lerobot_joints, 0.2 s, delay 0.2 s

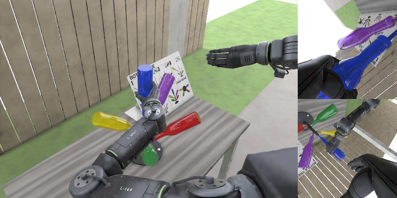R joints 96 37 -63 123 -120 62 137, 503 2 542, 97 11 -22, -16 96 -24, 81, tips 13 -11 103, 18 89 104, 3 90 105, -10 90 102, -24 88 86. L joints 50 53 -58 111 -14 -47 -10, 645 247 342, 84 54 -2, -54 84 1, 35, tips 13 -18 103, 18 -76 107, 4 -54 106, -10 -64 102, -23 -71 90. Torso joints 699. Base. Camera -120 373 876, 79 -16 -60, -20 -98 1
{"right_j1.pos": 95.7, "right_j2.pos": 36.8, "right_j3.pos": -62.9, "right_j4.pos": 123.2, "right_j5.pos": -120.4, "right_j6.pos": 62.0, "right_j7.pos": 136.7, "right_grip.pos": 100, "right_thumb_x.pos": 12.8, "right_thumb_y.pos": -10.9, "right_thumb_z.pos": 103.0, "right_index_x.pos": 17.7, "right_index_y.pos": 89.1, "right_index_z.pos": 104.2, "right_middle_x.pos": 3.1, "right_middle_y.pos": 89.9, "right_middle_z.pos": 105.4, "right_ring_x.pos": -10.2, "right_ring_y.pos": 90.2, "right_ring_z.pos": 102.4, "right_little_x.pos": -23.6, "right_little_y.pos": 88.0, "right_little_z.pos": 85.6, "left_j1.pos": 49.9, "left_j2.pos": 52.8, "left_j3.pos": -57.9, "left_j4.pos": 111.4, "left_j5.pos": -14.4, "left_j6.pos": -46.9, "left_j7.pos": -9.6, "left_grip.pos": 43, "left_thumb_x.pos": 12.7, "left_thumb_y.pos": -17.8, "left_thumb_z.pos": 102.9, "left_index_x.pos": 18.2, "left_index_y.pos": -75.8, "left_index_z.pos": 107.5, "left_middle_x.pos": 3.8, "left_middle_y.pos": -54.1, "left_middle_z.pos": 105.8, "left_ring_x.pos": -10.5, "left_ring_y.pos": -63.8, "left_ring_z.pos": 101.5, "left_little_x.pos": -22.8, "left_little_y.pos": -71.0, "left_little_z.pos": 90.5, "t1.pos": 699.1, "forward.pos": 0.0, "left.pos": 0.0, "turn_left.pos": 0.0}

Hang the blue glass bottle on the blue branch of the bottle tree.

{"right_j1.pos": 95.7, "right_j2.pos": 36.8, "right_j3.pos": -62.9, "right_j4.pos": 123.2, "right_j5.pos": -120.4, "right_j6.pos": 62.0, "right_j7.pos": 136.7, "right_grip.pos": 100, "right_thumb_x.pos": 12.8, "right_thumb_y.pos": -11.2, "right_thumb_z.pos": 103.0, "right_index_x.pos": 17.3, "right_index_y.pos": 89.2, "right_index_z.pos": 104.2, "right_middle_x.pos": 3.1, "right_middle_y.pos": 90.1, "right_middle_z.pos": 105.4, "right_ring_x.pos": -10.2, "right_ring_y.pos": 90.3, "right_ring_z.pos": 102.0, "right_little_x.pos": -23.6, "right_little_y.pos": 88.5, "right_little_z.pos": 85.6, "left_j1.pos": 49.9, "left_j2.pos": 52.8, "left_j3.pos": -57.9, "left_j4.pos": 111.4, "left_j5.pos": -14.3, "left_j6.pos": -47.0, "left_j7.pos": -9.6, "left_grip.pos": 45, "left_thumb_x.pos": 12.6, "left_thumb_y.pos": -16.6, "left_thumb_z.pos": 102.9, "left_index_x.pos": 18.8, "left_index_y.pos": -77.5, "left_index_z.pos": 107.5, "left_middle_x.pos": 3.7, "left_middle_y.pos": -55.1, "left_middle_z.pos": 105.8, "left_ring_x.pos": -10.4, "left_ring_y.pos": -65.3, "left_ring_z.pos": 101.5, "left_little_x.pos": -22.7, "left_little_y.pos": -72.0, "left_little_z.pos": 90.5, "t1.pos": 699.2, "forward.pos": 0.0, "left.pos": 0.1, "turn_left.pos": 0.0}
